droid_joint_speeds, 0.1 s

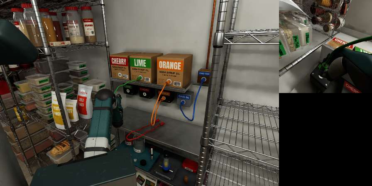R joints 17 46 101 -86 -9, 745 -203 1012, 91 -38 -15, 19 7 98, 14, tips 15 32 124, 24 61 125, 7 61 125. Torso joints 526. Base. Camera -401 -65 1513, 90 -24 -37, -28 -96 -4

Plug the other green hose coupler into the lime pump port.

[0.09, 0.35, -0.80, 0.18, -0.21, 1.00, 0.000, 0.000, 0.000, 0.000, 0.000, 0.000, 0.000, 0.000, 0.000, 0.000, 0.000, 0.000, 0.00]
